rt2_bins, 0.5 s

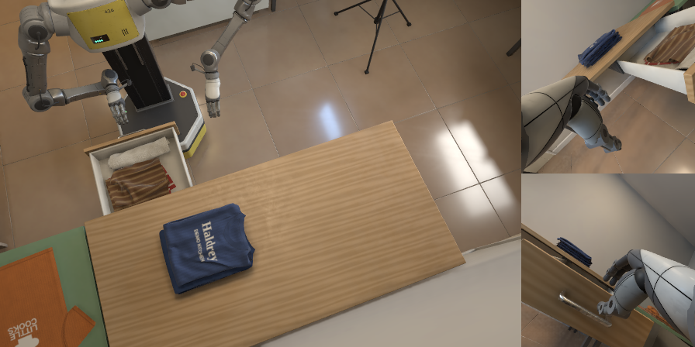R 298 -105 781, 80 0 -60, 60 0 80, 43, tips 14 20 134, 25 80 136, 6 80 135, -11 79 131. L 404 314 831, 17 -4 -98, -95 26 -17, 79, tips 11 -3 134, 25 -99 135, 7 -99 135, -11 -99 131. Base. Camera 1333 218 2459, -31 11 -94, 34 94 0

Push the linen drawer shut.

0 130 130 100 127 104 129 167 129 131 128 128 126 128 128 126 128 128 127 128 128 128 128 128 128 128 60 128 128 128 128 128 128 128 128 128 128 128 128 128 128 128
